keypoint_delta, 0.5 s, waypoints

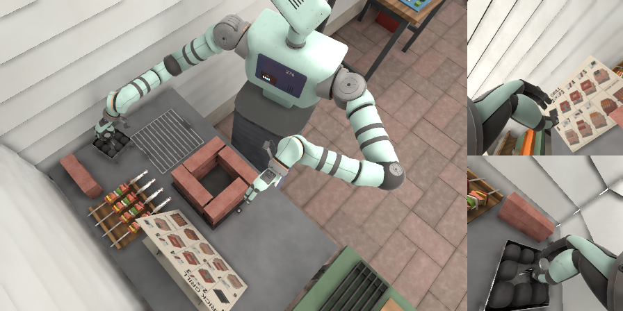R -467 1169 621, 0 100 0, -91 0 -42, 20, tips 13 24 105, 20 57 105, 5 56 105. L 110 929 290, -28 91 -32, 59 42 69, 24, tips 13 -21 105, 20 -57 105, 5 -57 106. Base. Camera 1295, 5 91 42, 100 -6 0

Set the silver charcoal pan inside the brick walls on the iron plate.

R501497500482500492517500508t504529487i497482494m500486493 L500500500497498497503502503t500500500i500500500m500500500 B500500500
